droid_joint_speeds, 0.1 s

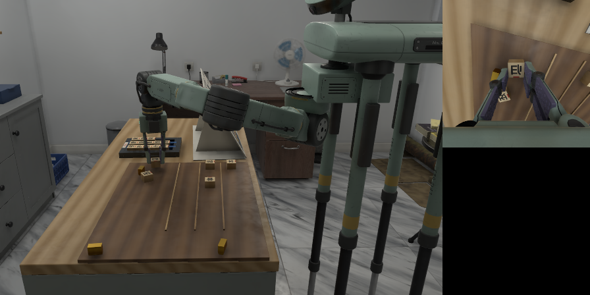R joints -50 109 85 107 71 89 19, 696 -48 55, 1 0 -100, -97 -24 -1, 29. Torso joints 608. Base. Camera 488 1073 508, -1 -94 -35, -100 1 0

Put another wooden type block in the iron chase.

[0.24, -0.04, -0.18, -0.15, 0.00, 0.22, -0.70, 0.84, 0.009, 0.000, 0.000, 0.00]
